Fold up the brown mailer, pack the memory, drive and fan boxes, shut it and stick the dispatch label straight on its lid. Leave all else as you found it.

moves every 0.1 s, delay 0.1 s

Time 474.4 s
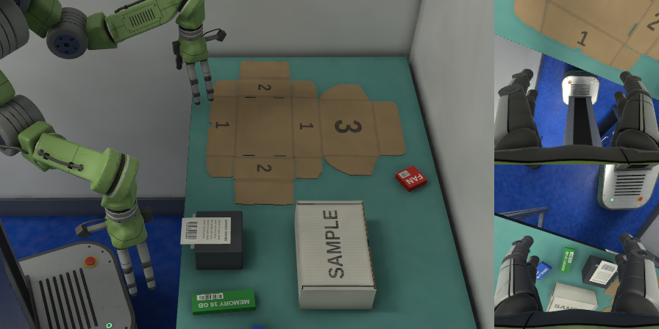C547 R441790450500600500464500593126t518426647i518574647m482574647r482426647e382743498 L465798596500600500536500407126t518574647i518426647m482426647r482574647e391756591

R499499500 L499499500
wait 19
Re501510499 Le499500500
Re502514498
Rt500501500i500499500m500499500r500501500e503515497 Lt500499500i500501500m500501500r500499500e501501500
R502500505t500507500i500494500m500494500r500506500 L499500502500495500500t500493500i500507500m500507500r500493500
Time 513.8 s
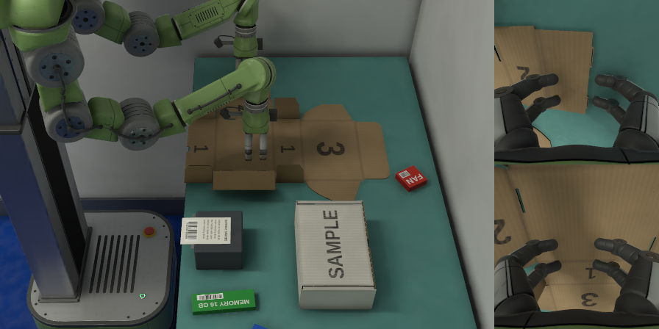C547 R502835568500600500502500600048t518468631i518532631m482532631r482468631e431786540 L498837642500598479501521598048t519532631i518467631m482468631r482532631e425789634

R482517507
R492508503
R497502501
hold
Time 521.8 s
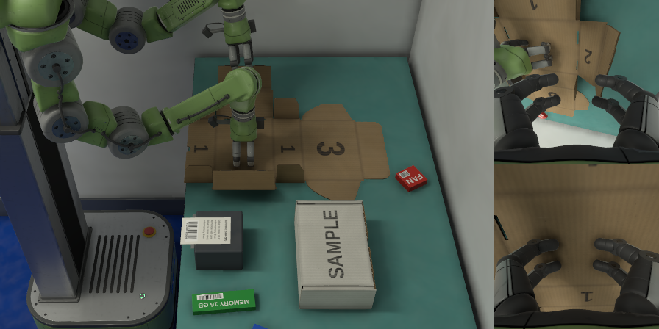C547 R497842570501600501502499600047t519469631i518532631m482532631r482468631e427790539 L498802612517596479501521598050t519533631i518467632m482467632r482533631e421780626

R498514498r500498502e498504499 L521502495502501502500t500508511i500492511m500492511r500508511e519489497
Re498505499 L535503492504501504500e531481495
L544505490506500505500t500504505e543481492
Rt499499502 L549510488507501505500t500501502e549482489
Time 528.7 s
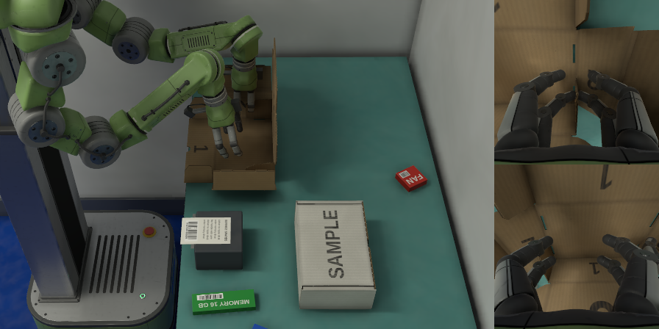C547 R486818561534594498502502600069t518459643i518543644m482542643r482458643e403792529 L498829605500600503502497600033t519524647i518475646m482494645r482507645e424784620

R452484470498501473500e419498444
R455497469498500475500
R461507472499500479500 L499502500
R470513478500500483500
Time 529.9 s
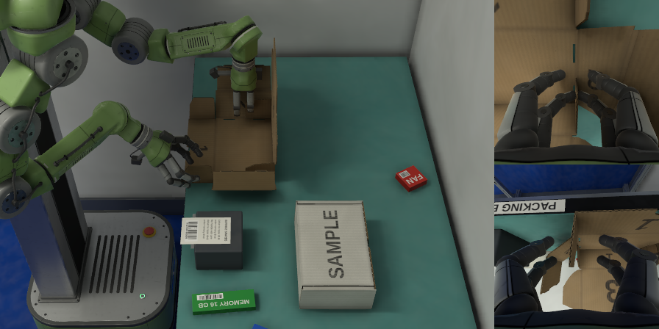C547 R465829545573568496504502600065t518459643i518541643m482541643r482459643e367785491 L497829605500600503502497600033t519524647i518475646m482494645r482507644e424784620

hold
R500500501
R501500502
hold
hold
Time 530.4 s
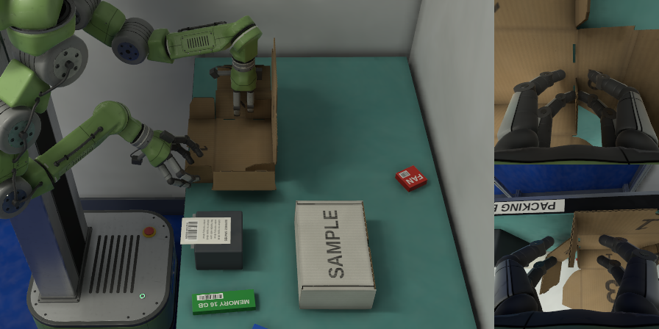C547 R465829545573568496504502600065t518459643i518541643m482541643r482459643e367786491 L497829605500600503502497600033t519524647i518475646m482494645r482507644e424784620

hold
Rt500509504i500493504m500493504r500507504
Rt500511506
Rt500515503i500492503m500492503r500508503
Rt500520499i500489501m500489501r500511501
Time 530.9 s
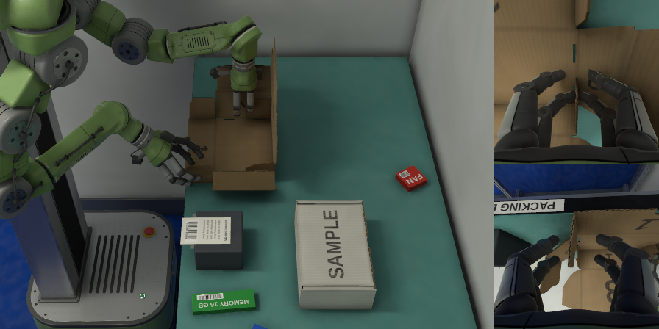C547 R465829545573568496504502600048t518471648i518535646m482535647r482465647e367786491 L497829605501600503502497600033t519524647i518475646m482494645r482507644e424784620

Rt500523497i500488500m500487500r500512500
Rt500521497i500488500m500487500r500513500
Rt500514497i500488499m500487499r500513499
Rt501515495i500487499m500487499r500513499
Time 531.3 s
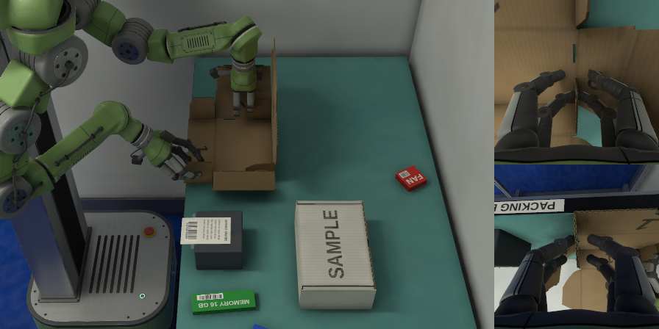C547 R465829545573568496504502600009t518496645i518521646m482520647r482479647e367786491 L497829605501600503502497600033t519524647i518475646m482494645r482507644e424784620

Rt501513494i500487498m500487498r500513498
Rt501512494i500487497m500486497r500513497
Rt501509494i500487496r500510497
Rt500508495i500486496m500488496
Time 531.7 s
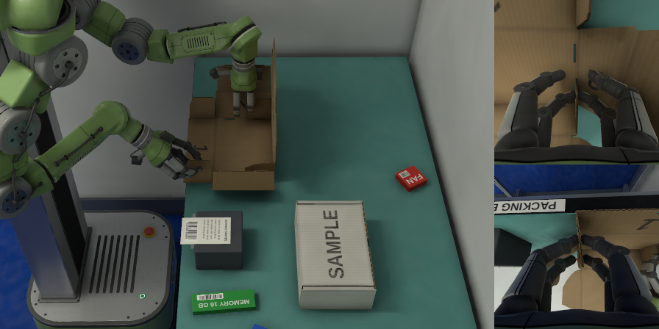C547 R465829545573568496504503600000t519497645i518511646m482514647r482494644e367786491 L497829605501600503502497600033t519524647i518475646m482494645r482507644e424784620

Rt499507494
hold
Ri500484493m500485494r500503499
Rt499511495m500485494r500505499
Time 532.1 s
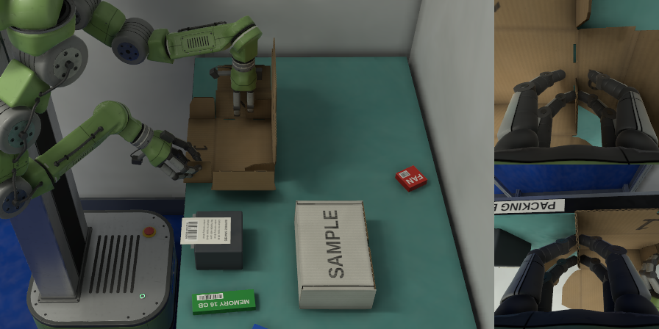C547 R465829545573568496504502600000t518495644i518508646m482510646r482495644e367786491 L497829605500600503502497600033t519524647i518475646m482494645r482507644e424784620

Rt499513495i500485493r500507498
Rr500510497
Rr500512495
Rr500514494
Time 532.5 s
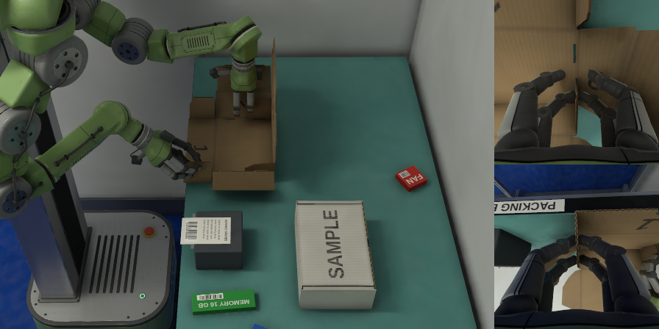C547 R465829545573568496504502600000t518495645i518508646m482510646r482496644e367786491 L497829605501600503502497600033t519524647i518475646m482494645r482507644e424784620

R500500501
hold
hold
hold
R502499500500500504500
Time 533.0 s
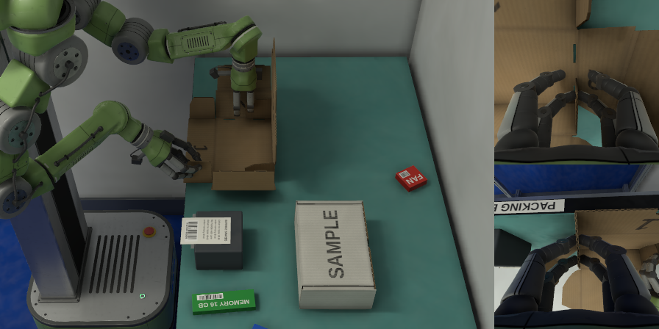C547 R465829545573568496504502600000t518495645i518509646m482511647r482497644e367786491 L497829605501600503502497600033t519524647i518475646m482494645r482507644e424784620

R505497500500500508500
R508496501500500512500
R510495501500500515500
R511495500500500518500
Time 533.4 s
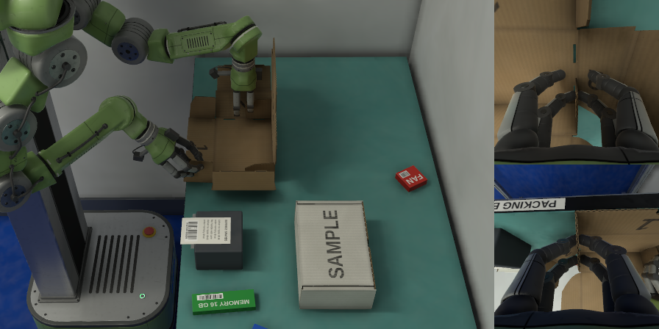C547 R467827545564577496503503600000t518495645i518509646m482511647r482497644e367789503 L497829605501600503502497600033t519524647i518475646m482494645r482507644e424784620

R512495500500500519500
R512496501500500519500
R513497501500501519500
R513498500500501519500
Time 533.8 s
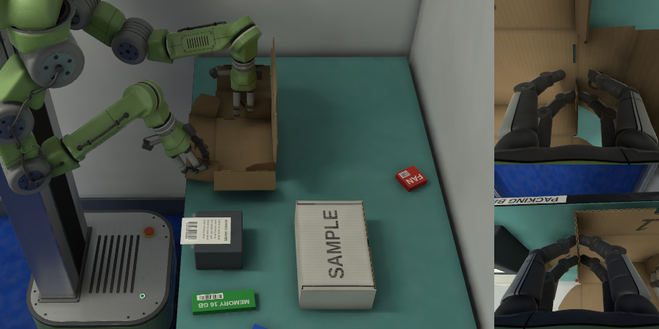C547 R470825545542590496502504600000t518495646i518509646m482511646r482498644e380793518 L497829605501600503502497600033t519524647i518475646m482494645r482507644e424784620

R513499500501500519500
R513500500501500519500
R513501500500501519500
R512502500500501518500
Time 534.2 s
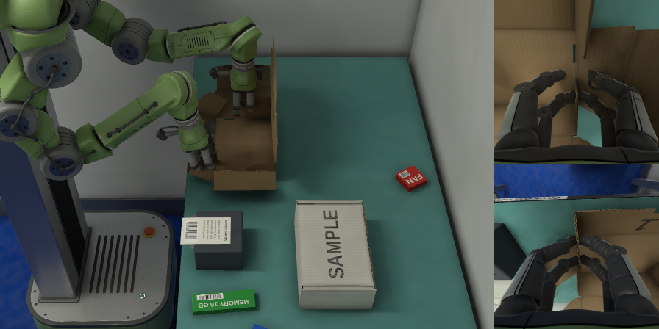C547 R475824545518598497501503600000t518495645i518509646m482511646r482498644e398790527 L497829605501600503502497600033t519524647i518475646m482494645r482507644e424784620

R510503500500501515500
R506503500500500510500
hold
hold
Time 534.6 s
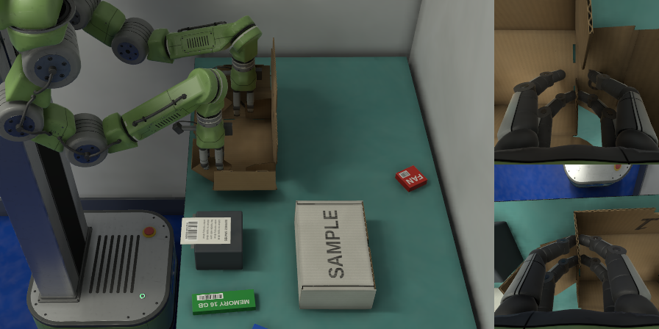C547 R478824545501600497501503600000t518495645i518509646m482511646r482498644e407785529 L497829605500600503502497600033t519524647i518475646m482494645r482507644e424784620

hold
Rt500485501i500509500r500499499
Rt500485500i500508499r500499498
Rt500486499i500508499
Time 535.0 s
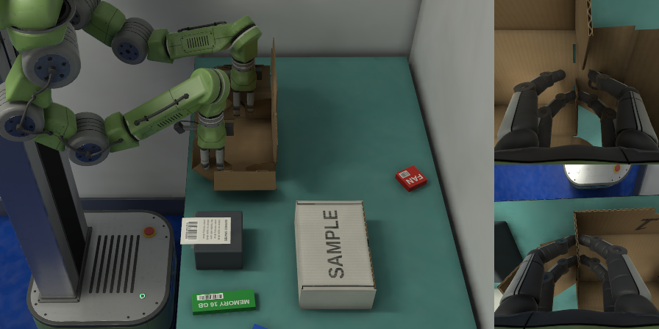C547 R478824545500600497501503600012t518485646i518513645m482508645r482493644e407785529 L497829605500600503502497600033t519524647i518475646m482494645r482507644e424784620

Rt500495500i500505500r500506496
Rt500502501i500501501r500512495
Rt500505501i500499501r500514495
R499502500
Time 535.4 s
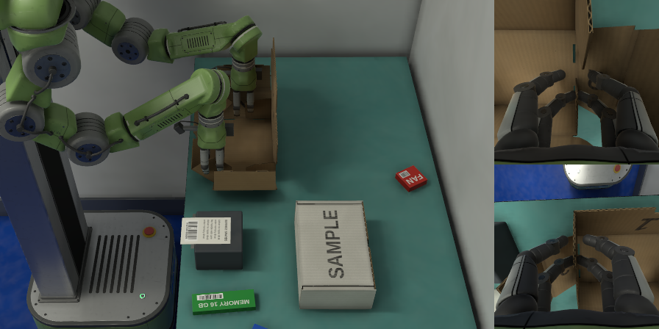C547 R478824545500600497501503600018t518483646i518517646m482506644r482492644e407785529 L497829605500600503502497600033t519524647i518475646m482494645r482507644e424784620

hold
hold
hold
R503504500
R507505500500499500500
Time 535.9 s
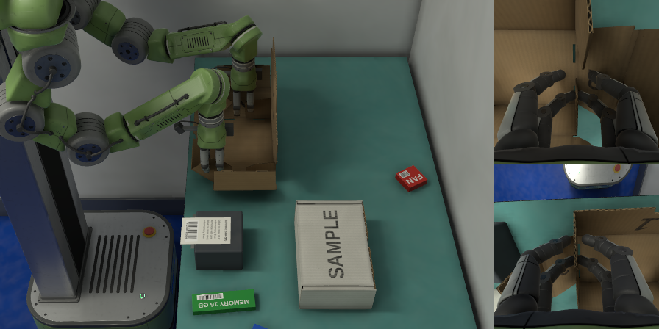C547 R478824545500600497501503600015t518485646i518516646m482507645r482493644e407785529 L497829605500600503502497600033t519524647i518475646m482494645r482507644e424784620

R509506500
R509507499
R509508499
R508509500
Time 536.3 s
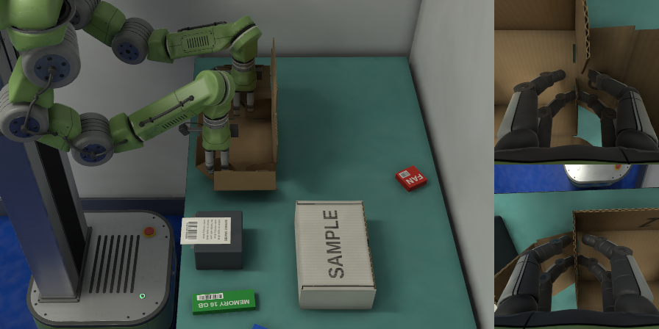C547 R482826545501600497500503600015t518485646i518516646m482507645r482493644e411786530 L497829605500600503502497600033t519524647i518475646m482494645r482507644e424784620

R508510500
R507510499
R506511499
R506511500
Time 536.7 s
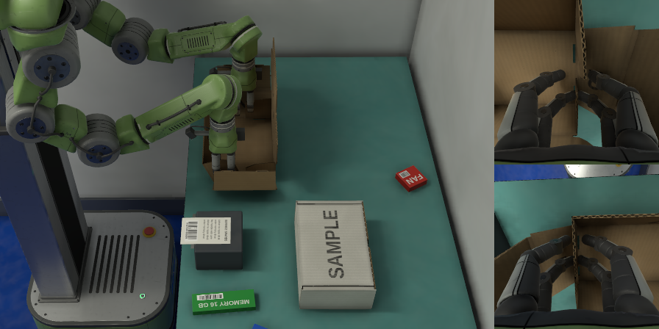C547 R486829545501600497500503600015t518485646i518516646m482507645r482493644e413788530 L497829605500600503502497600033t519524647i518475646m482494645r482507644e424784620

R505512500
R504511500
R502509500
R500506499
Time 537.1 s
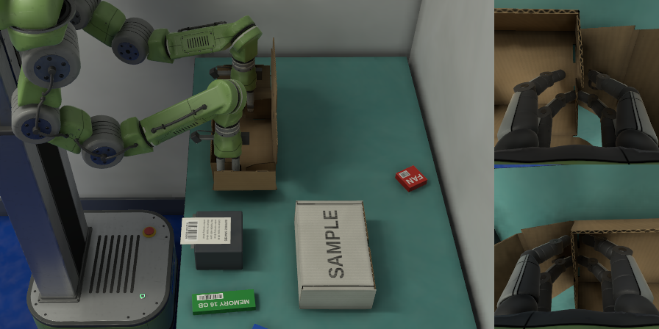C547 R488833545501600497500503600015t518485646i518516646m482507645r482493644e415789531 L497829605500600503502497600033t519524647i518475646m482494645r482507644e424784620

hold
R498503500
hold
hold
Lt500491500i500508500m500505498r500493498
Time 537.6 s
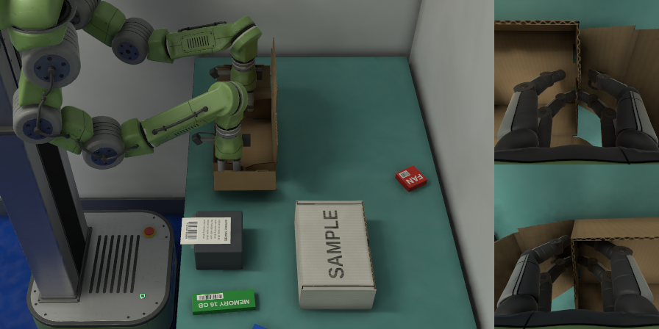C547 R488833545501600497500503600015t518485646i518516646m482507645r482493644e415790531 L497829605500600503502497600033t519524647i518475646m482494645r482507644e424784620

Lt500481498i500512499m500508496r500489496
Lt500481497i500512498m500511494r500486494
Li500513498m500515492r500485494
Li500512497m500516491r500484492
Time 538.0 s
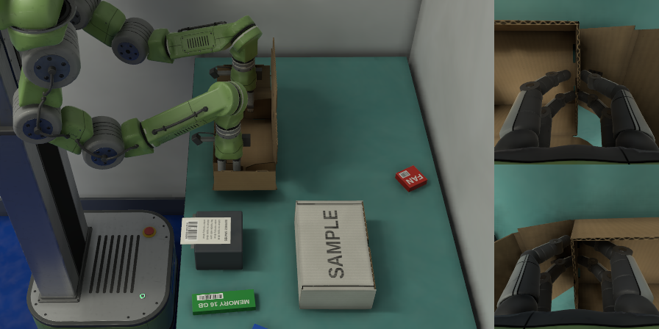C547 R488833545501600497500503600015t518485646i518516646m482507645r482493644e415790531 L497829605500600503502497600003t519506645i518487645m482493644r482507645e424784620

Lt500497499i500512497
Lt499494498i500513495m500516491r500483491
hold
hold
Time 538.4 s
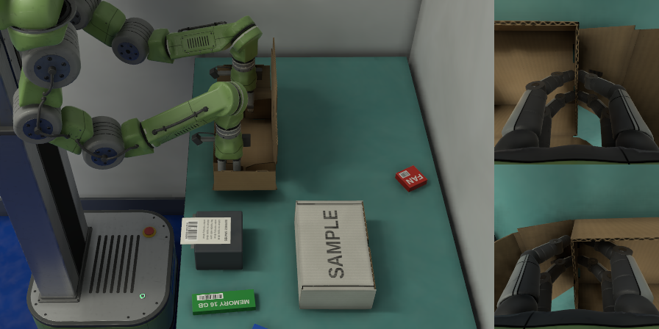C547 R488833545501600497500503600015t518485646i518516646m482507645r482493644e415790531 L497829605500600503502497600000t518506645i518491645m482493644r482507644e424784620

R501501500 L502500500t500496498m500506499r500495498
R504500500 L506499500t501493497m500510498r500491497
R510500500 L512499500t501490495m500512496r500488495
R516500500 L517500500t500487493m500514495r500485494
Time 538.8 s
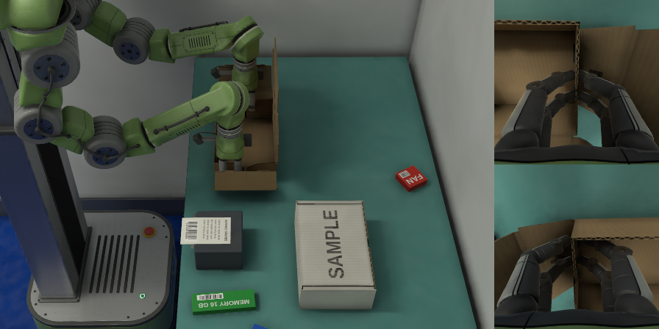C547 R490833545501600497500503600015t518485646i518516646m482507645r482493644e417789531 L499829605500600503502497600000t519506645i518491646m482493645r482508645e427784620

R521501500 L521500500t500485492m500516492r500484492
R522501499 L522500500t499484491m500517491r500483491e519490497
R521501499 L521500500e518490497
R519501499e511498501 L518500500e517494497
